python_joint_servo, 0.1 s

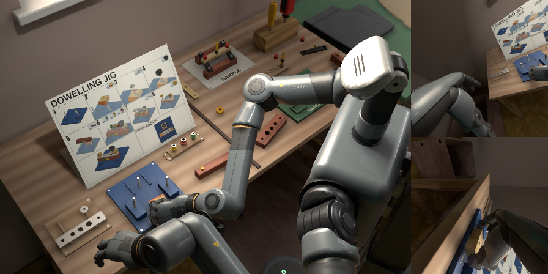R joints 73 9 -102 93 6 -81 48, 504 167 33, 67 -42 -61, 53 85 0, 33, tips 17 11 124, 26 78 125, 6 44 74, -13 40 66. L joints -52 75 69 136 88 -71 23, 395 436 280, 0 0 -100, -100 0 0, 96, tips 17 13 122, 29 -106 123, 6 -107 125, -18 -107 121. Torso joints 656. Base. Camera 55 770 1226, 29 -58 -76, -89 -46 1
right.servo_j([1.277, 0.158, -1.775, 1.617, 0.112, -1.410, 0.845])
right.gripper.move(0.033)
right.move_thumb(0.017, 0.011, 0.124)
right.move_index(0.026, 0.078, 0.125)
right.move_middle(0.006, 0.044, 0.074)
right.move_ring(-0.013, 0.040, 0.066)
left.servo_j([-0.915, 1.317, 1.203, 2.378, 1.538, -1.247, 0.403])
left.gripper.move(0.096)
left.move_thumb(0.017, 0.013, 0.122)
left.move_index(0.029, -0.106, 0.123)
left.move_middle(0.006, -0.107, 0.125)
left.move_ring(-0.018, -0.107, 0.121)
torso.move(0.656)
base.move(0.000, 0.000, 0.000)

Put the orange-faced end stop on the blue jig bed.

right.servo_j([1.276, 0.158, -1.776, 1.614, 0.113, -1.407, 0.845])
right.gripper.move(0.038)
right.move_thumb(0.017, 0.010, 0.124)
right.move_index(0.027, 0.080, 0.125)
right.move_middle(0.006, 0.044, 0.075)
right.move_ring(-0.013, 0.040, 0.067)
left.servo_j([-0.915, 1.320, 1.202, 2.376, 1.537, -1.246, 0.402])
